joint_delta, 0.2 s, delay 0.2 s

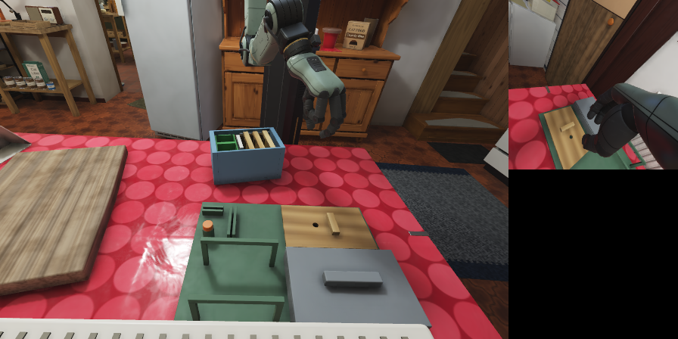R joints -70 10 109 18 -80 -19, 189 541 288, -5 9 -99, -6 99 10, 32, tips 20 30 148, 30 81 150, 8 82 149, -14 48 79. Torso joints 803. Base. Camera 600 904 539, -43 -67 -60, -86 50 5

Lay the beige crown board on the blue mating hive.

R514675291655379269502t500499500i500501500m501501500r500500501 B500500500
